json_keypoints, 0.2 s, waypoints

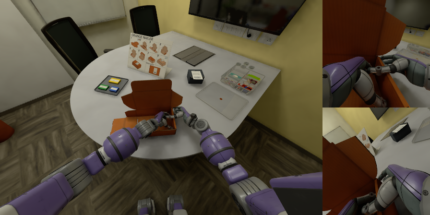R 522 -100 806, 29 90 -33, 92 -36 -17, 52, tips 24 0 124, 15 91 126, 6 43 74, -10 40 66. L 473 -100 775, -1 -71 -71, -100 2 0, 51, tips 15 -1 124, 15 -91 126, 6 -44 74, -10 -40 66. Base. Head -6 52. Camera 133 -7 1362, 61 -7 -79, -11 -99 0
{"right": {"points": [487.3, -208.3, 844.8, 489.1, -87.5, 811.8, 555.1, -113.2, 799.5], "thumb": [24.0, 0.2, 124.5], "index": [15.0, 91.2, 125.7], "middle": [5.9, 43.0, 73.7], "ring": [-10.1, 40.4, 66.2]}, "left": {"points": [474.4, -15.8, 860.3, 437.6, -99.9, 775.2, 508.7, -101.1, 775.4], "thumb": [14.6, -1.3, 124.4], "index": [15.0, -91.2, 125.6], "middle": [5.7, -43.6, 74.1], "ring": [-10.0, -40.2, 66.1]}, "base": [0.0, 0.0, 0.000], "head": [-0.105, 0.908]}

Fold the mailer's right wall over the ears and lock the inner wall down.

{"right": {"points": [481.5, -204.3, 823.1, 491.9, -84.3, 796.2, 543.7, -105.0, 784.6], "thumb": [-5.6, 14.0, 122.2], "index": [15.1, 90.5, 125.6], "middle": [5.8, 43.2, 76.5], "ring": [-10.1, 40.5, 66.6]}, "left": {"points": [476.0, -19.7, 859.7, 439.2, -103.9, 775.2, 508.2, -105.8, 775.2], "thumb": [17.6, -2.3, 124.4], "index": [17.7, -89.1, 125.8], "middle": [5.7, -43.6, 74.2], "ring": [-10.1, -40.2, 66.2]}, "base": [-0.2, -0.1, 0.000], "head": [-0.105, 0.906]}
